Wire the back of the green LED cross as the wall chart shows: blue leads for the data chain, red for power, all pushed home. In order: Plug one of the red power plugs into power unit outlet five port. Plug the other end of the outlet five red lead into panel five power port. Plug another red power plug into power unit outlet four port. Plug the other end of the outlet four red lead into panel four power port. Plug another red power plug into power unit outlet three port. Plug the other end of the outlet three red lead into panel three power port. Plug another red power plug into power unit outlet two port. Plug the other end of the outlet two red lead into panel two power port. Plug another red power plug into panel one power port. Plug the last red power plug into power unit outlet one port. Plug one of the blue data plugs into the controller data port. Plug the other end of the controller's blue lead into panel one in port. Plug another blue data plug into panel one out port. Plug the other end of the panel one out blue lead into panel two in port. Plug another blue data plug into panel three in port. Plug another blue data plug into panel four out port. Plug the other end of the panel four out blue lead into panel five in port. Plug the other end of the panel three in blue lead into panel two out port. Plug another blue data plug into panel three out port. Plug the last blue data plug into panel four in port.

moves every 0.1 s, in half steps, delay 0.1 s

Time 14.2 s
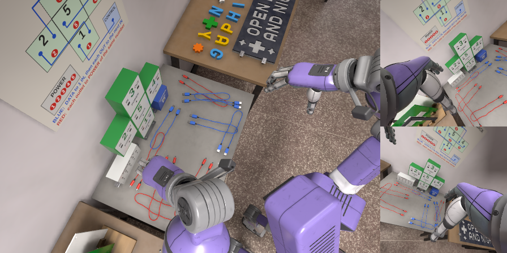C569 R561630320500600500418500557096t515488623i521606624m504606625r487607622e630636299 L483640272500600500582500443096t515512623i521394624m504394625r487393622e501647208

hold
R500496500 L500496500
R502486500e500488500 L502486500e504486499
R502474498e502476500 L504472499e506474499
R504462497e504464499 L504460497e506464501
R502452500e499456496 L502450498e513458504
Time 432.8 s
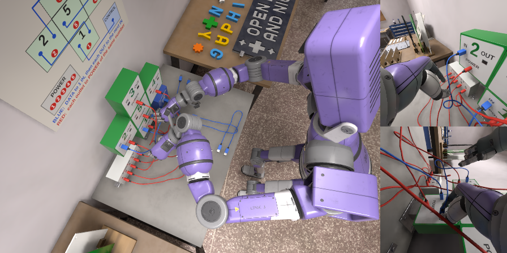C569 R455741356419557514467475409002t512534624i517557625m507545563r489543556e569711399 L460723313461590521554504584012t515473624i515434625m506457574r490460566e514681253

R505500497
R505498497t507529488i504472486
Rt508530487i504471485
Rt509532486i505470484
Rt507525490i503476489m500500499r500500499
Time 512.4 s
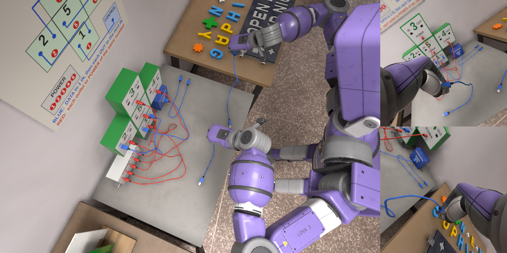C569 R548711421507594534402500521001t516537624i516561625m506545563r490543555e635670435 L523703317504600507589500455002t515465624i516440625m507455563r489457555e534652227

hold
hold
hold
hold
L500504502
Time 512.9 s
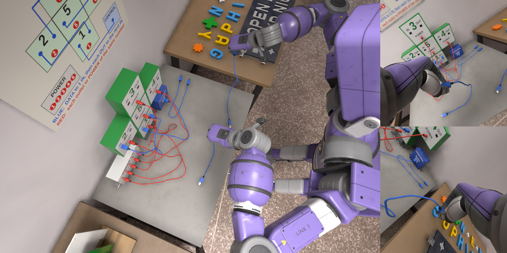C569 R548711421507594534402500521001t516537624i516561625m506545563r490543555e635669435 L523704318504600508589500455002t515465625i516440625m507455563r489457555e534652227

L500528512502500500500
L500554522505498497500
L500572531509498496500
L499574535509498496500e485544527
L501576536509498496500t502486495i502512496e486544531
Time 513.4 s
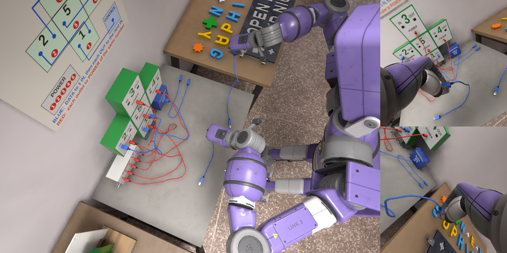C569 R548711421507594534402500521001t516537624i516561625m506545563r490543555e635669435 L523715323506599512590500456002t515465625i516440625m507455563r489457555e532658230

L501578535509496496500t502484494i502515495e489550529
L495578524509496496500t502481493i503517493e497552517
L486576511509498496500t503479492i504520492
L478574494507500496500t503477491i504522491
L472572483507498496500t504475489i504524489
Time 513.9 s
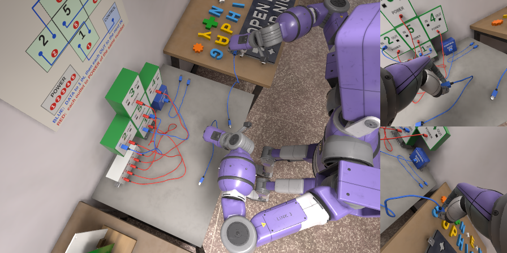C569 R548711421507594534402500521001t516537624i516561625m506545563r490543555e635669435 L522735330510598520590500457001t515464624i517440625m507455563r489457555e530671236

L469570478507498496500
L471570477508498498500e516530478
L471570475508498498500
L471564477507498496500
L472554475505498497500t504478491i503521491
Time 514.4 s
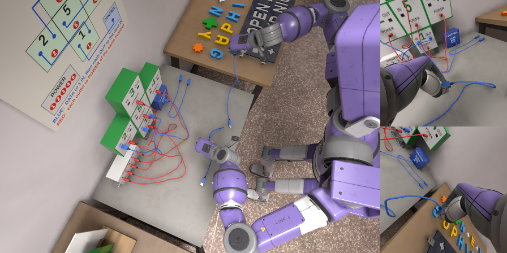C569 R548711421507594534402500521001t516537624i516561625m506545563r490543555e635669435 L514754324512596526591500459001t514464624i516440625m507455563r489457555e534680231

L476544472504500499500t504485495i502515495
L478536472504500501500t504482494i503517494
L482534473t503489497i502511497
L486528480502500500500
L491524487
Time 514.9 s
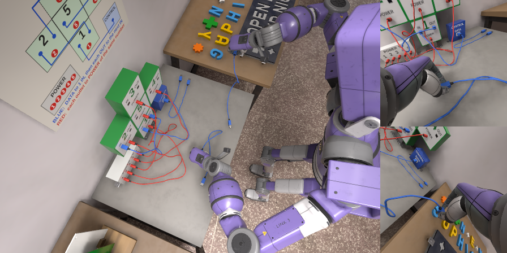C569 R548711421507594534402500521001t516537624i516561625m506545563r490543555e635669435 L508765318513595529591500459002t515464624i516440626m507455563r489457555e537685227

L494520493
L500514498e497504505
L500508500
hold
hold
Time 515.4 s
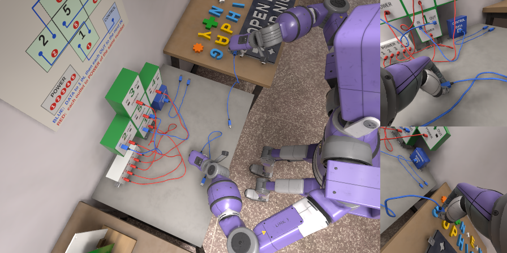C569 R548711421507594534402500521001t516537624i516561625m506545563r490543555e635670435 L508769316513595530591500459002t515465624i516440626m507455563r489457555e538687227

hold
hold
hold
hold
hold
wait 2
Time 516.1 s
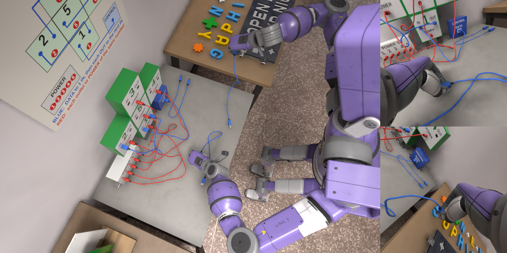C569 R548711421507594534402500521001t516537624i516561625m506545563r490543555e635670435 L508769316513595530591500459002t515465624i516440626m507455563r489457555e538687228

hold
hold
hold
hold
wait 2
Lt501493498i500506498
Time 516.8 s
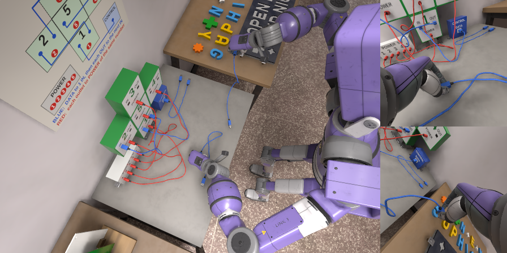C569 R548711421507594534402500521001t516537624i516561625m506545563r490543555e635670435 L508769316513595530591500459002t515465624i516440626m507455563r489457555e538687228

Lt500499500i500501500
Lt500501500i500499500
Lt500502500i500499500
Lt500502500i500498500
Lt501502500i500497500
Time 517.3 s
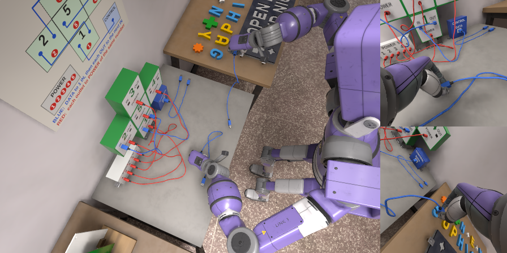C569 R548711421507594534402500521001t516537624i516561625m506545563r490543555e635670435 L508768316513595530591500459005t514467625i516438626m507455563r489457555e538687228

Lt501508500i500493500m500500502r500501503
Lt501508500i500493500m500501507r501502506
Lm500500506r501503507
Li499499500m500500506r500501506
Lm500500505r500500505
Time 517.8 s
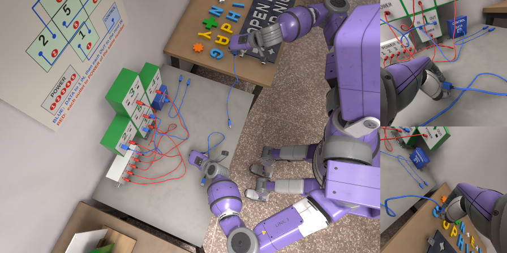C569 R548711421507594534402500521001t516537624i516561625m506545563r490543555e635670435 L508768316513595530591500459017t515475625i516430626m507456569r490460562e538687228

Lm500501504
L500494500m500500503
L500482502
L501468506
L502456508498500500500
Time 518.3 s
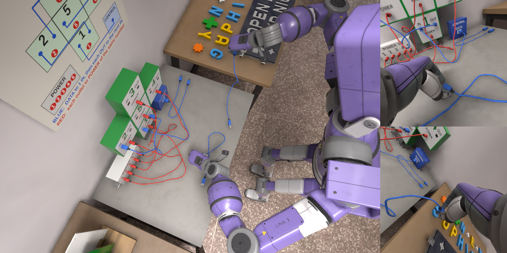C569 R548711421507594534402500521001t516537624i516561625m506545563r490543555e635670435 L508766317513595530591500459017t515476625i515430626m507456574r490459566e538686227

L502450512492496500500
L502452518484492501500
L499460525472488502500e464466554
L497468527457486500500
L496472529451484500500
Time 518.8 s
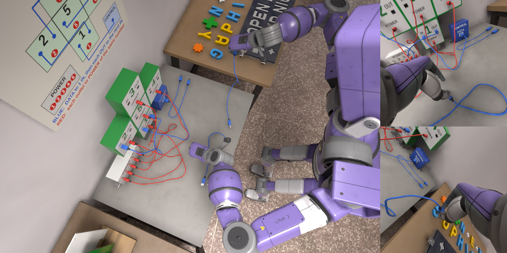C569 R548711421507594534402500521001t516537624i516561625m506545563r490543555e635670435 L508755320511598516594495465017t515476625i515430626m507456574r490459566e533679232

Rt502523490i504475489 L496476531449484500500
L495478527455486499500
L496484519467490498500
L498492511481496498500
Rt506523491 L499496504492498500500
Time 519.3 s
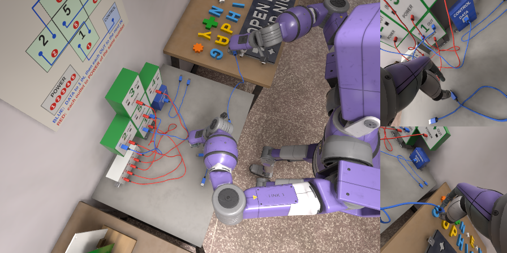C569 R548711421507594534402500521000t512538624i520560625m506545563r490543555e635670435 L507749325512597481597484480017t515476625i515430626m507456574r490459566e525673257

hold
Rt509522491
hold
Rt509523490i500475488
hold
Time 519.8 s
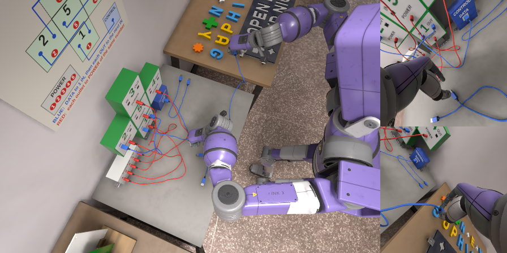C569 R548711421507594534402500521000t513538624i520560625m506545563r490543555e635670435 L507749326512597479597484481017t515476625i515430626m507456574r490459566e524672259

R498500498
R495500497t507524490i503476490 B499499500
R493500495 B498497499
R493500493t502525489i504477490 B498496499
R490500492 B497495499
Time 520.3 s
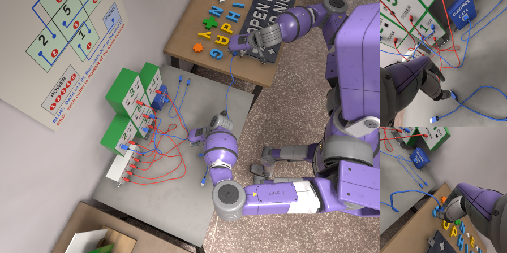C569 R548711421507594534402500521001t521537624i516560625m506545562r490543555e635670435 L507749326512597479597484481017t515476625i515430626m507456574r490459566e525672260

R485500489t499524490 B496494499
R485500485i497475488 B495492499
R485500485t506523490i495474487e475510499 B495491499
R483500485t510523490i497474487 B495491498
R478500482500498500500t511524490i503476490 B494490498
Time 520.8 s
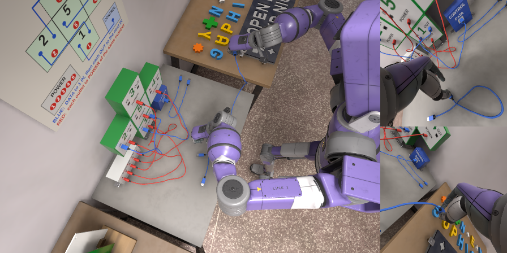C569 R548711421507594534402500521001t515536624i516560625m506545562r490543555e633674438 L511749330512597479597484481017t515476625i515430626m507456574r490459566e528672263

R476500480t506525489i504478490 B493489498
R476500480t501525490 B493488498
R475500478t497524490 B492487497
R472500475500498500500i502476489 B492487497
R472500475 B492487498
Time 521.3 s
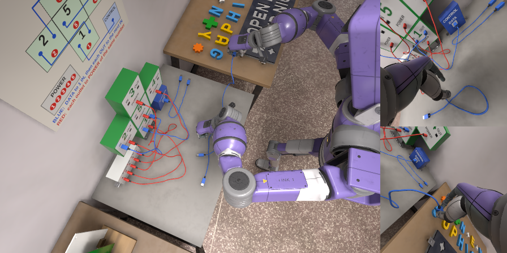C569 R548711421508594534402500521001t520537624i520560625m506545562r490543555e630679441 L516749336512597479597484480017t515476625i515430626m507456574r490459566e532672269

R470500473 B491486498
R471500475t502524490i505477490 B491486497
R471500475 B491485497
R470500473500498500500 B491485497
R470500473 B491485497
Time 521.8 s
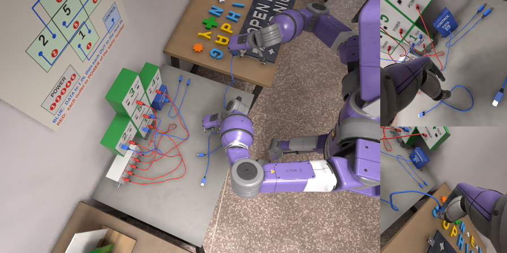C569 R547711421508594534402500521001t520537624i515560625m506545562r490543555e626684444 L523749343512597479596484479017t515476625i515430626m507456574r490459566e539672275

R470498473t500524490 B491485497
R470500473 B491485498
R470502473500498502500 B491486498
R470500473 B491486497
R470498473 B491486497
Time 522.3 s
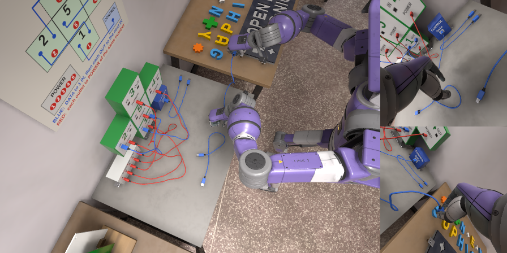C569 R547711421507594534402500521001t519537624i516560625m506545562r490543555e624686445 L530749350512597479596484478017t515476625i515430626m507456574r490459566e545672282

R473500477t499524490 B492487497
R473500479500498500500 B493487498
R473500479 B493488498
R478500480e475496487 B493489498
R480500480 B493489498
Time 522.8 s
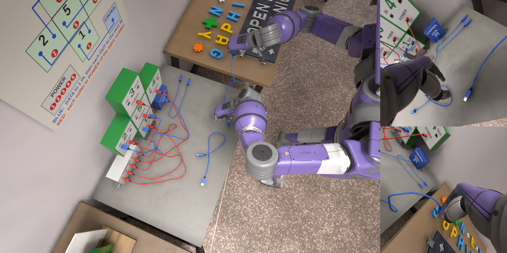C569 R547711421507594534402500521001t518537624i516560625m506545562r490543555e623688446 L536749356511597478596484477017t515476625i515430626m507456574r490459566e551672288

R480500482 B494490498
R480502484 B494491498
R483500487500498500500 B495492498
R487498486 B496493499
R490500490 B497494499
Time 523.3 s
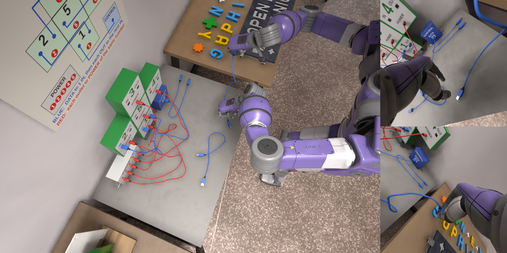C569 R547711421507594534402500521001t517537624i516560625m506545562r490543555e623688447 L541749360511597478596484477017t515476625i515430626m507456574r490459566e555672293

R490500492 B497495499
R491500494 B498497499
R495500497t499524490i504476490 B498498500
R497500496
hold
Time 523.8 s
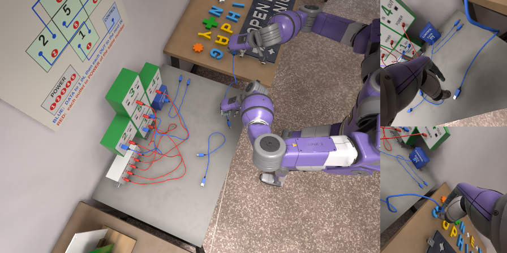C569 R547711421507594534402500521001t515537624i518560625m506545562r490543555e623688447 L543749362511597478596484476017t515476625i515430626m507456574r490459566e557672295

Rt505523490i501476489
hold
Rt511523491
hold
hold
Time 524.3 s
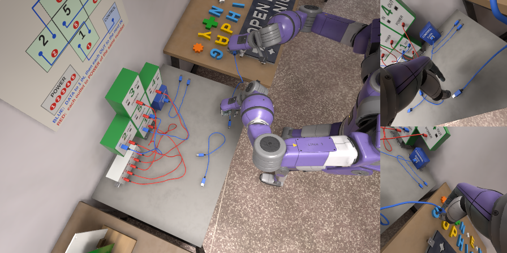C569 R547711421507594534402500521001t513536624i516559625m506545562r490543555e623688447 L543749362511597478596484476017t515476625i515430626m507456574r490459566e557672295

hold
hold
hold
Rt502526489i504478490
hold
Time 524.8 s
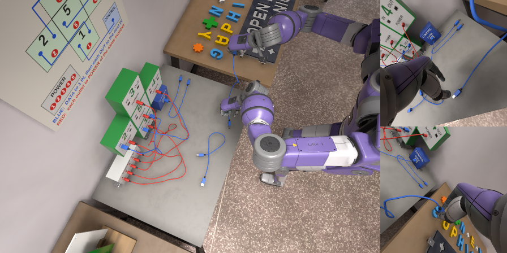C569 R547711421507594534402500521002t517536625i516559625m506545562r490543555e623688447 L543749362511597478596484476017t515476625i515430626m507456574r490459566e557672295

hold
Rt505525490i497477489
Rt510523490i495477488
Rt513522491
hold
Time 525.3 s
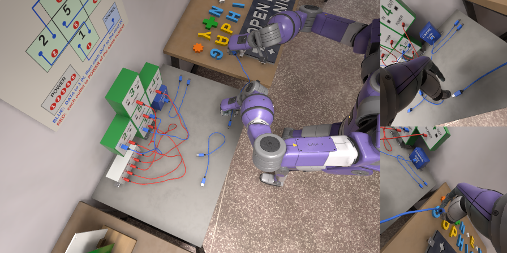C569 R547711421507594534402500521000t510538623i520559625m506545562r490543555e623688447 L543749362511597478596484476017t515476625i515430626m507456574r490459566e557672295

Rt513524490i500476489
hold
hold
Rt503525489i503478490
hold
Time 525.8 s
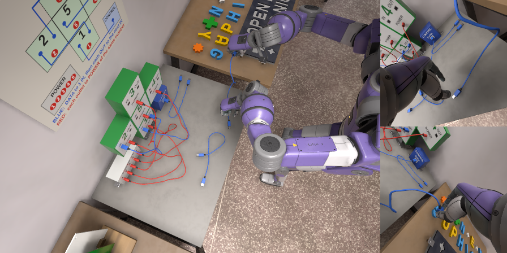C569 R547711421507594534402500521001t523536624i516560625m506545562r490543555e623688447 L543749362511597478596484476017t515476625i515430626m507456574r490459566e557672295

Rt498524489i504479491 Lt500497500i500503500
R490502502502496500500 L503504505491498504500t500495499i501506499
R478506502506492499500t496524490i504478491 L506508511478496511500t500498500i500503500
R466510505510490498500 L512512518462494516500i500501500
R458510506512486498500 L515516522451492520500
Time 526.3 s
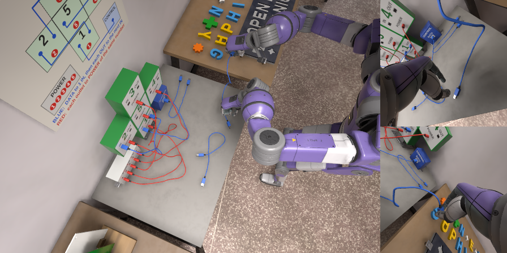C569 R544712422507593537402500518000t522537624i516561625m506545562r490543555e622687446 L544750363507595468597486480012t515472624i515434626m507456574r490459566e557673300

R455512507512484500500t498523490i505476490 L515522524447490521500
R455510507512484500500 L513526524449490520500
R458510506510486500500 L510534518457490519500
R462510506510486500500 L509542514465492517500
R472508504508490500500 L506540509476496513500e549556549
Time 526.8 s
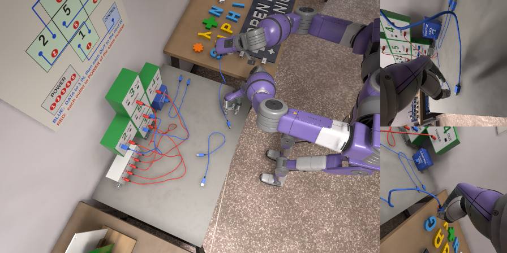C569 R533715424503588547400501504001t520537624i515561625m506545562r490543555e617686442 L546756367497573432600497493013t515473625i515434626m507456574r490459566e567681330

R482504502504494501500t498523490 L505530505486498509500e536546525
R490502500502496502500 L502520500
hold
R500500500
hold
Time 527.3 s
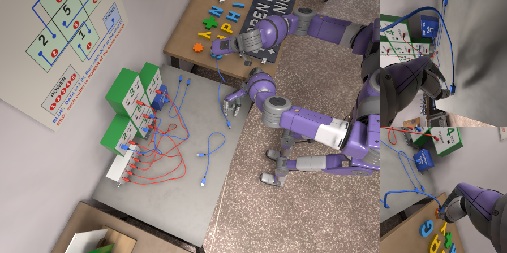C569 R529716424500586550400500500001t518537624i515561625m506545562r490543555e615686441 L547762368495566425600502495013t515473625i515434626m507456574r490459566e575690338

hold
hold
hold
hold
hold
Rt500523491i505475489
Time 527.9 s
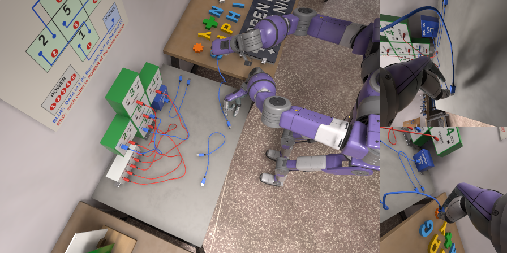C569 R529715424500587550400500500001t517537624i515561625m506545562r490543555e615686441 L547762368495566425600502495013t515473625i515434626m507456574r490459566e575690338

hold
L498500500500496500500
L491498498502484500500e509514502
L483498497504472501500e515522503
L476498495506464501500e523526512
